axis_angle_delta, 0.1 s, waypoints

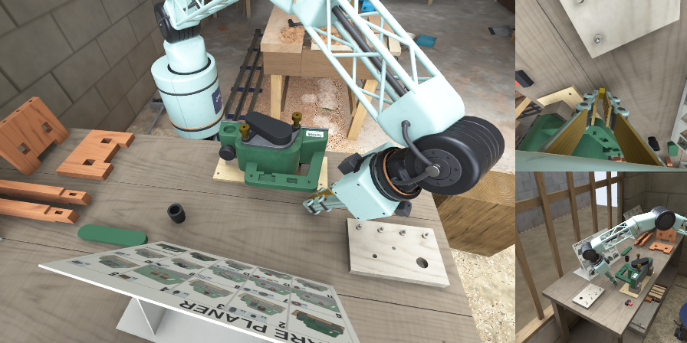R 603 -664 42, -42 27 -87, -54 -84 0, 13. Camera 535 -1018 582, -13 62 -77, 99 16 -4

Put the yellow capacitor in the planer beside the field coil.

position: 1.9 -2.0 2.9; rotation: -0.85 -0.42 0.32 0.2; gripper: 0.0
